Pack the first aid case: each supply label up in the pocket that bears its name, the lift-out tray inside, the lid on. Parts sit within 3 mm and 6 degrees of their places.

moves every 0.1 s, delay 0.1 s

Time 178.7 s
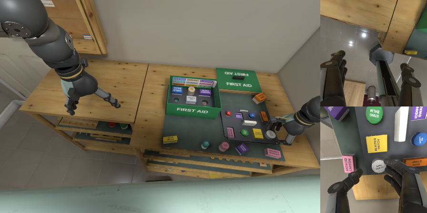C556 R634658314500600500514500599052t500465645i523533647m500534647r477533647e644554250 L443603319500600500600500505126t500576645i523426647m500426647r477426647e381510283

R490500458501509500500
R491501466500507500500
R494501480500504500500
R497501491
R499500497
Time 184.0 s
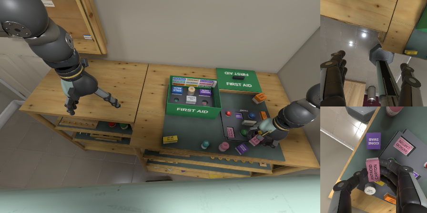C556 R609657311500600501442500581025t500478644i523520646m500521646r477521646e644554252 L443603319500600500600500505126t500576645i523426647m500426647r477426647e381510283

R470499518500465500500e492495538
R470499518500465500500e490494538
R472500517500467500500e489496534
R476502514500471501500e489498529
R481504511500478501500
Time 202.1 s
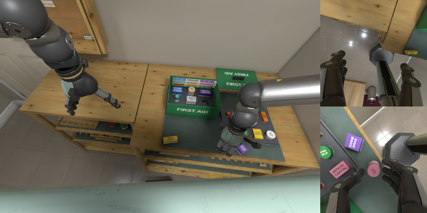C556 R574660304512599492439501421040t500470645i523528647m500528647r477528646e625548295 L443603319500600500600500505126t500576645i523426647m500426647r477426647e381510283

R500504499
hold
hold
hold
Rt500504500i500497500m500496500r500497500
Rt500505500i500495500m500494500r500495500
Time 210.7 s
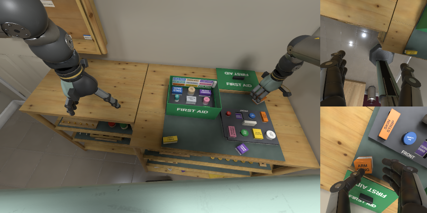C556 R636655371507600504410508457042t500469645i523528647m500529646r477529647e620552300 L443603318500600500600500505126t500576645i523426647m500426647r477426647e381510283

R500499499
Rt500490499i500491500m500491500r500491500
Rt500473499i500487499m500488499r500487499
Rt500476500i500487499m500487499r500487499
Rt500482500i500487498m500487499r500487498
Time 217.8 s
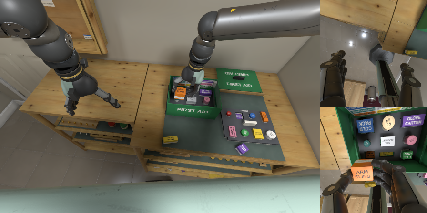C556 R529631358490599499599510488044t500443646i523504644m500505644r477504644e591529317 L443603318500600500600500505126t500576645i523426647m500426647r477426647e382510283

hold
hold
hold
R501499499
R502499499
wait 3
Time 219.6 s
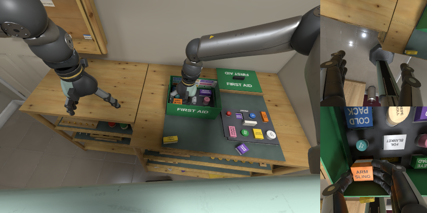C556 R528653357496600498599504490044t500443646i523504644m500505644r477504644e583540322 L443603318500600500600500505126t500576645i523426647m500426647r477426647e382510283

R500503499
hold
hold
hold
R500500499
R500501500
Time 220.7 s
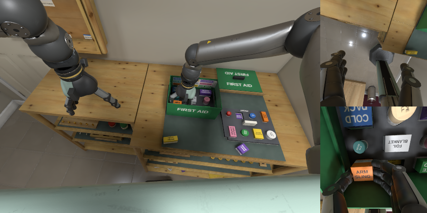C556 R528657358496600499599504490044t500443646i523504644m500505644r477504644e582543323 L443603318500600500600500505126t500576645i523426647m500426647r477426647e382510283

R500505499
R501504499
R501504498
R501505498
R501505499
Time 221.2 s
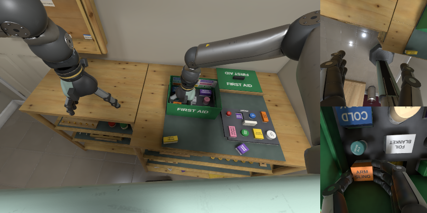C556 R528660358496600499599504490044t500443646i523504644m500505644r477504644e581545323 L443603318500600500600500505126t500576645i523426647m500426647r477426647e382510283

hold
hold
Rt500499500i500505502m500503501r500505502
R500500499t500492498m500504501
Rt500491498i500505502r500506502
Rt500491498i500505502m500504501r500505502
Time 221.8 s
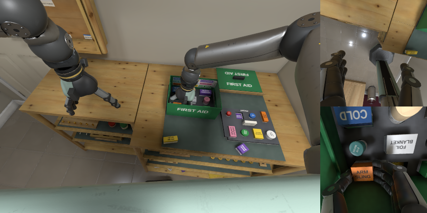C556 R528661358496600499599504490048t500441646i523507645m500507645r477507646e581546323 L443603318500600500600500505126t500576645i523426647m500426647r477426647e382510283

Rt500492498i500503501r500503501
Rt500492498m500501500
hold
Rt500493498
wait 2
R497493499
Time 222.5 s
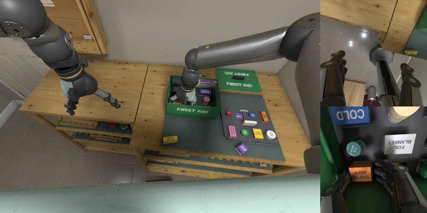C556 R528662358496600499599504489056t500436645i523511646m500510645r477511647e581546323 L443603318500600500600500505126t500576645i523426647m500426647r477426647e381510283

R497487499t500495499
R499484499500500500500
R502485499t500496499
R508489499t500495499
R512493498t500495499
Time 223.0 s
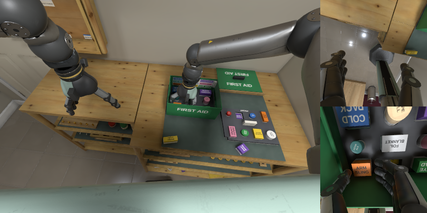C556 R529656358496600499599504489057t500435645i523511646m500510645r477511647e583543323 L443603318500600500600500505126t500576645i523426647m500426647r477426647e382510283

R510497497t500499500
Rt500504501m500501501
Rt500506501
Rt500506501m500501501
R500498499t500525501i500518501m500518501r500517500
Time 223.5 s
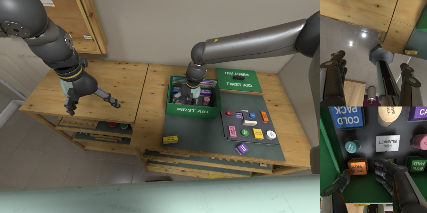C556 R533655357496600499599504489057t500436645i523511646m500511646r477511647e586541321 L443603318500600500600500505126t500576645i523426647m500426647r477426647e381510283

R500494499t500524500i500526501m500525501r500524500
R501487499t500516499i500526500m500522500r500522500
R501475499t500502499i500520499m500521499r500521499
R500465498t500496499i500513499m500515499r500515499
R499463498t500496500
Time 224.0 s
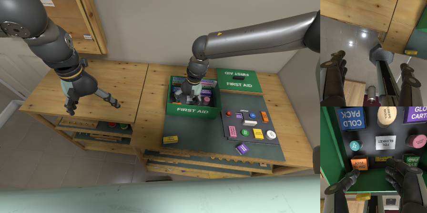C557 R533647357496600499599504490066t500456645i523541647m500539647r477539647e587538320 L443603318500600500600500505126t500576645i523426647m500426647r477426647e382510283

R498468495500499500500
R494479485500498499500
R489490474500497499500e497490499
R482501460500495499500
R476510450500493499500
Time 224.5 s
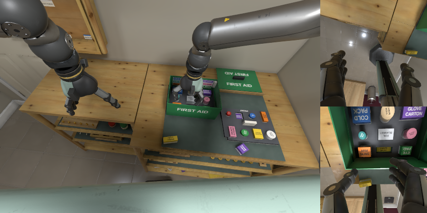C556 R529636349497600499600503493075t500453645i523546646m500546647r477546646e589529318 L443603318500600500600500505126t500576645i523426647m500426647r477426647e382510283

R474522444500492499500
R473531442500492499500
R476534447500493499500
R479532455500494500500e470522511
R485523468500496500500
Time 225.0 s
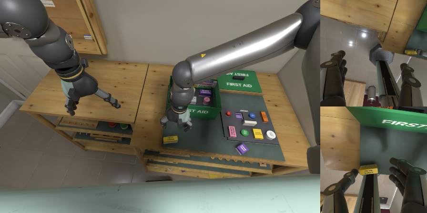C556 R515651320499600499600501507076t500453645i523546646m500546647r477546646e579537323 L443603318500600500600500505126t500576645i523426647m500426647r477426647e382510283

R492513481
R497506491500499500500
R500501496
hold
hold
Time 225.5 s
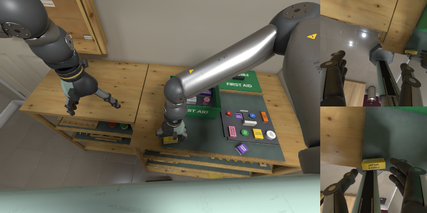C556 R511656312500600499599500511076t500453645i523546646m500546647r477546646e571542325 L443603318500600500600500505126t500576645i523426647m500426647r477426647e382510283

R501503499501500501500
R501508499
R501513498
R501516499
R501514499
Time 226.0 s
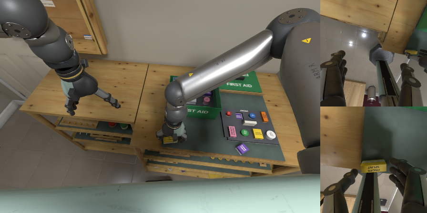C556 R511661312499600500599501511076t500453645i523546646m500546647r477546646e571545326 L443603318500600500600500505126t500576645i523426647m500426647r477426647e382510283

R501509499
R501505499
hold
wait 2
Rt500503500i500496500m500496500r500496500
Rt500505500i500495500m500495500r500495500
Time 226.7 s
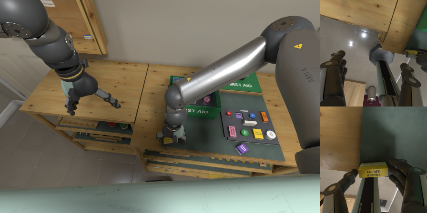C556 R512665312499600500599501510075t500453645i523546646m500546647r477546646e570549326 L443603318500600500600500505126t500576645i523426647m500426647r477426647e382510283

Ri500495500m500495500r500495500
Rt500504500i500495500m500495500r500495500
Rt500504500i500495500m500495500r500495500
Rt500500499i500499500m500499500r500499500
Rt500507499i500498500m500496500r500498500
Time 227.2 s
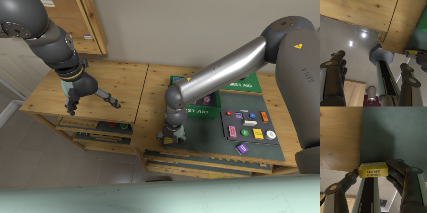C556 R512665312499600500599501510066t500457645i523538646m500540647r477538646e570549326 L443603318500600500600500505126t500576645i523426647m500426647r477426647e382510283

Rt500515498i500494499m500492499r500494499
Rt500520497i500491499m500489499r500491499
hold
R501496499t500516497i500493499m500484498r500493499
R501490499t500509499i500497500m500485499r500497500
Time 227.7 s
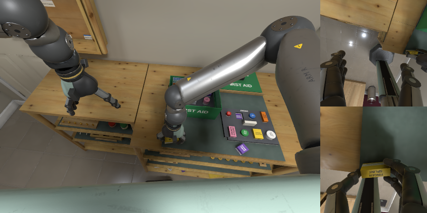C556 R512664312499600500599501510062t500464644i523530646m500544647r477530645e570549326 L443603318500600500600500505126t500576645i523426647m500426647r477426647e382510283

R501480500t500505500i500501501m500486500r500501501
R502467502t500503500i500503501m500487499r500503501
R507457509500501500500t500502500i500504501m500488500r500504501
R515450519500503500500m500490499
R524453531500505500500t500502500i500503500r500503500e532463484
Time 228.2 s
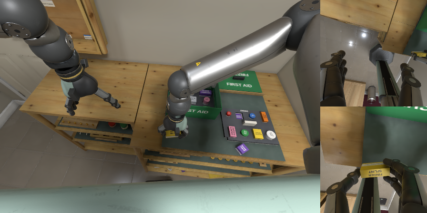C556 R514648316499600500600501509064t500462645i523531646m500543647r477531646e575539324 L443603318500600500600500505126t500576645i523426647m500426647r477426647e382510283

R531462543500507500500t500502500
R536475550500508500500m500492500
R538487553499508500500
R536495552500507499500t500507499i500499500m500489499r500499500
R533499547500507499500t500510499i500497500m500488499r500497500
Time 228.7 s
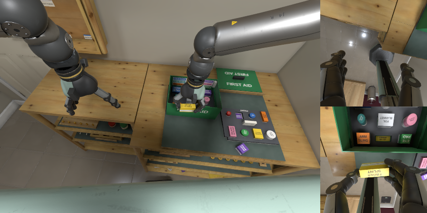C556 R531632342498600500600502495064t500460645i523533646m500541647r477534646e592526316 L443603319500600500600500505126t500576645i523426647m500426647r477426647e381510283

R526504537500506500500
R518512524501504500500t500509499m500490499
R510522513t500506499i500501500m500491499r500501500
R503533504t500505499
R500538500t500504499i500502500m500492499r500502500e490520509
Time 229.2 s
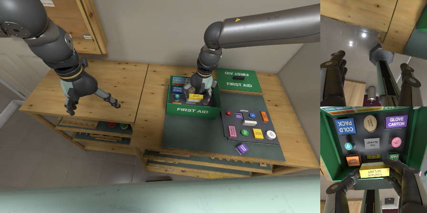C556 R542640357499600500599501488063t500461645i523531646m500542647r477532646e595531316 L443603318500600500600500505126t500576645i523426647m500426647r477426647e381510283

R500537498t500503500i500502500r500502500
R500529498t500503500
R500519498t500504500
R501510498t500507499i500499500m500490499r500499500
Rt500510499i500497500m500489499r500497500
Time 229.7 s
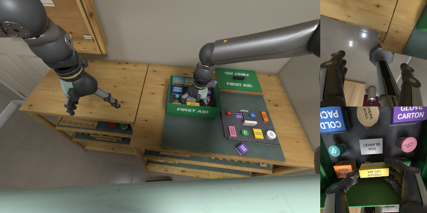C557 R542656357499600500599501488064t500460645i523533646m500541647r477533646e591540319 L443603318500600500600500505126t500576645i523426647m500426647r477426647e382510283

R500500499t500511499m500488499
Rt500510499m500490499
Rt500507499i500501500m500491499r500501500
R499499499t500504499i500502500m500492499r500502500
R498500497500501499500t500503500
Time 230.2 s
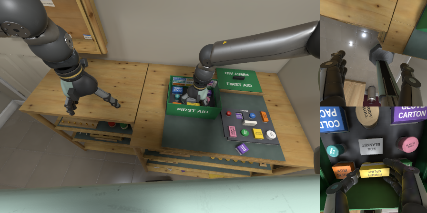C556 R542657357499600500599501488063t500461645i523531646m500542647r477531646e591541319 L443603318500600500600500505126t500576645i523426647m500426647r477426647e382510283

R497502496t500502500i500502500m500492500r500502500
R498503497
R500504499t500504499m500491499
R501505499t500508499i500499500m500489499r500499500
R501505499t500511499i500497500m500489499r500497500
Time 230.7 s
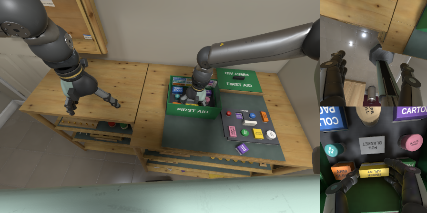C556 R541659356500600500599500487064t500459645i523533646m500541647r477533646e590542320 L443603318500600500600500505126t500576645i523426647m500426647r477426647e382510283

R500505499m500489499
R500505498t500509499m500490499
R500505498t500506499i500501500m500491499r500501500
R500504499t500504499i500502500m500491499
R501504499t500503499i500503500m500492499r500503500e501509500
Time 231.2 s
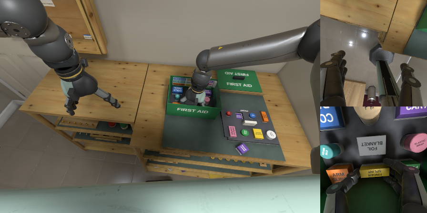C556 R541662356500600500599500487063t500461645i523531646m500542647r477531646e589544320 L443603318500600500600500505126t500576645i523426647m500426647r477426647e382510283

R501503499t500503500e502509500
Re499502501
Rt500506500i500499500m500491500r500499500
Rt500510499i500498500m500489499r500498500
Rt500509499i500497500m500491499r500497500
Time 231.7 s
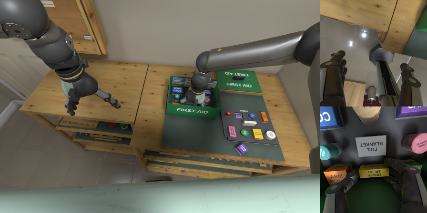C556 R541664356500600500599500487064t500460645i523533646m500541647r477533646e590547321 L443603318500600500600500505126t500576645i523426647m500426647r477426647e382510283

Rt500503500i500499500m500496500r500499500
R500500499t500499500i500502500m500500499r500502500
Rt500498500i500503500m500501500r500503500
R501499499t500498500i500503500r500503500
Rt500498500i500503500m500501500r500503500
R500498499t500496500i500504500m500502500r500504500
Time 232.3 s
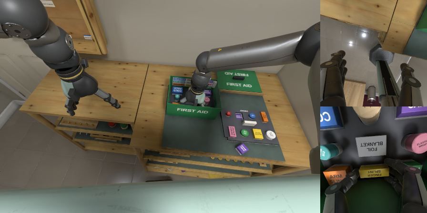C556 R541664356500600500599500487067t500458645i523534646m500543646r477534646e590547320 L443603318500600500600500505126t500576645i523426647m500426647r477426647e382510283

Rt500494500i500508500m500505500r500508500
R500497499i500509500m500504500r500509500
R500493499t500496500m500502500
R500487499m500499500
R500476499m500498500
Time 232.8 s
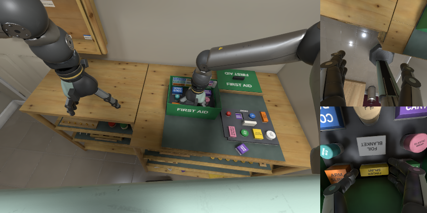C556 R541661356500600500599500487076t500453645i523543646m500547646r477543646e590546320 L443603318500600500600500505126t500576645i523426647m500426647r477426647e382510283

R501465498
R501456498500501500500t500501500
R503452497500502500500
R510457489500505500500
R519466481499509500500
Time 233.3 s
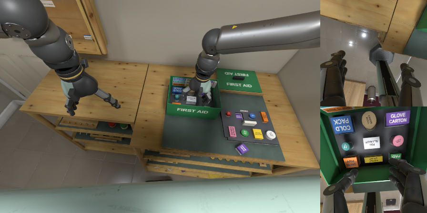C556 R542640355499600501599501485075t500453645i523544646m500545646r477544646e595535317 L443603318500600500600500505126t500576645i523426647m500426647r477426647e382510283

R530479470499515500500
R539489461500519500500
R544497456500521500500e546504464
R545503455499523500500e545506460
R545512454499523500500
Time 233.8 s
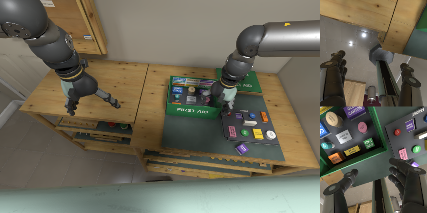C556 R559632339499600501591501457075t500453645i523544646m500545646r477544646e616531301 L443603318500600500600500505126t500576645i523426647m500426647r477426647e381510283

R545521454499523500500
R545531454500523500500
R544538455500522500500e532536446
R540539458499520500500e525537447
R534534463500517500500e517528451
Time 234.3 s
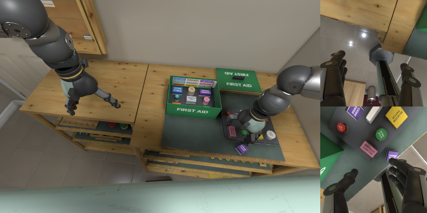C556 R586648312498600501560501420075t500453645i523544646m500545646r477544646e638545273 L443603319500600500600500505126t500576645i523426647m500426647r477426647e381510283

R524525473500513499500e509517465
R514514484500508499500
R506507493
R501502498
hold
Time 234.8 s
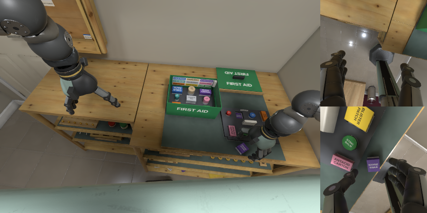C556 R596658302499600501546501411075t500453645i523544646m500545646r477544646e643553256 L443602319500600500600500505126t500576645i523426647m500426647r477426647e381509283

hold
hold
hold
hold
R498499500
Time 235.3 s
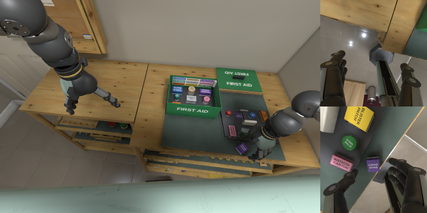C556 R596658302499600501546501411075t500453645i523544646m500545646r477544646e643553256 L443602319500600500600500505126t500576645i523426647m500426647r477426647e381509283

hold
R499499499
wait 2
Rt500503500i500497500m500497500r500497500
R500501499t500506500i500493500m500493500r500493500
R500503499t500509500i500490500m500490500r500490500
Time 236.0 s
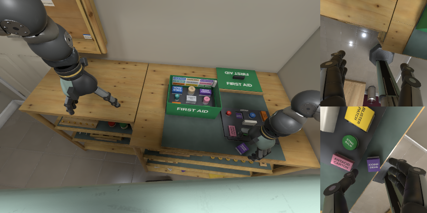C556 R596658302499600501546501411074t500453645i523544646m500545646r477544646e643553256 L443602319500600500600500505126t500576645i523426647m500426647r477426647e381509283

R500505499t500511500i500489500m500489500r500489500
R500507499t500511500i500495500m500495500r500495500
R500508499t500505500i500495500m500495500r500495500
R500508498t500505500m500496500e498503504
R499508499t500505499i500497500r500497500e498503504
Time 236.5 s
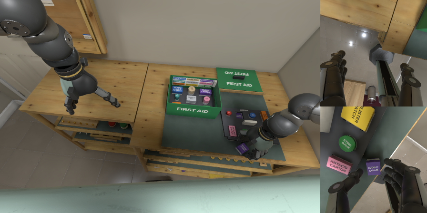C556 R596662302499600500546501411050t500466645i523532646m500533647r477532646e643553257 L443602319500600500600500505126t500576645i523426647m500426647r477426647e381509283

R499506499t500502500i500499500m500499500r500499500e498503504
R499505499t500504499i500498500m500498500r500498500e498502504
R499504499t500499500i500499500m500499500r500499500e498503502
R499502499t500499500
Rt500499500
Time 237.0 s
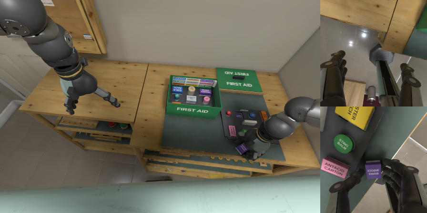C556 R596665302499600501546501411043t500469645i523530646m500530647r477530646e643555258 L443602319500600500600500505126t500576645i523426647m500426647r477426647e381509283

R500499500
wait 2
Rt500501500i500499500m500498500r500499500
Rt500505500i500495500m500495500r500495500
hold
Rt500505500i500495500m500495500r500495500
Rt500505500i500495500m500495500r500496500
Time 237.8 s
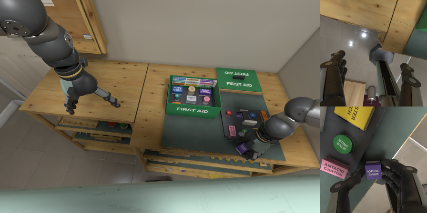C556 R596665302499600501546501411037t500472645i523526646m500526647r477526646e643555258 L443602319500600500600500505126t500576645i523426647m500426647r477426647e381509283

Rt500502500i500496500m500495500r500496500
Rt500506498i500498499m500497499r500497499
Rt500514495i500495498m500494498r500494498
R499499499t500520493i500492497m500491497r500492497
R499494499t500518494
R499486499t500518494i500491498m500490497r500490498
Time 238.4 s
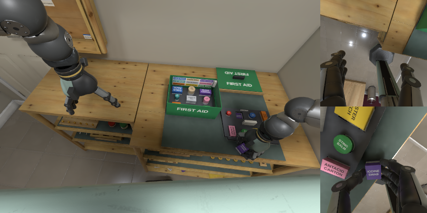C556 R596665302499600501546501411031t500475644i523523646m500524647r477523646e643555258 L443602319500600500600500505126t500576645i523426647m500426647r477426647e381509283

R500475501500499500500m500489497
R501467503500497500500
R503468514500491500500r500490497
R506475526499484500500
R509485541499475500500
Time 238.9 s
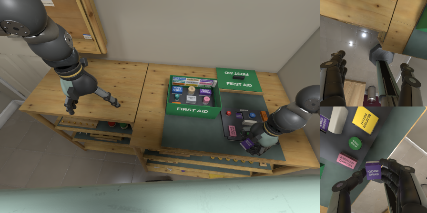C556 R596654304499600501549502413030t500476644i523523646m500524647r477523647e644554255 L443602319500600500600500505126t500576645i523426647m500426647r477426647e381509283

R512494551500468500500
R513499555500466500500
R513500556500465500500e484492543
R512502551500467499500
R510506545501471499500
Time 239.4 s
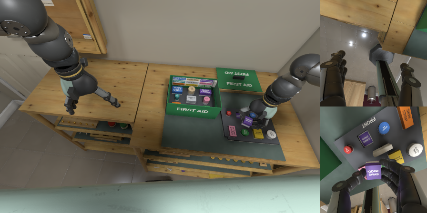C556 R603649332498600499590501457030t500476644i523523646m500524647r477523646e638551274 L443602319500600500600500505126t500576645i523426647m500426647r477426647e381509283

R507516530501480500500
R504522517501488500500
R502520506
R500512500
R500505498
